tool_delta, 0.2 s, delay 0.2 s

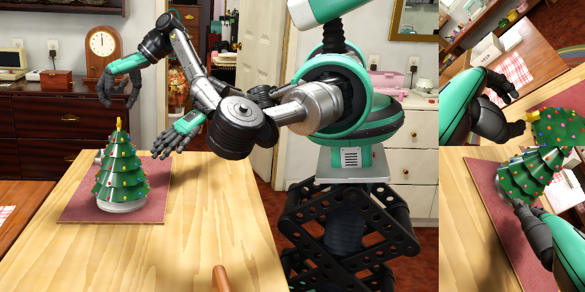R -78 463 1168, -4 100 6, -78 1 -62, 28, tips 56 104 74, 27 141 100, 5 153 102, -18 145 97, -40 123 85. L -236 264 1004, -13 99 -2, 99 14 10, 34, tips 15 -22 124, 24 -71 125, 6 -71 125, -10 -40 66, -22 -39 60. Base. Camera 545, 1 34 94, 100 -4 0

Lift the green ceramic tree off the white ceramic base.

R500500500t500500500i500503496m500500500r500500500l500501500 L501502521500500500487t500493500i500506500m500506500r500499500l500500500 B500500500
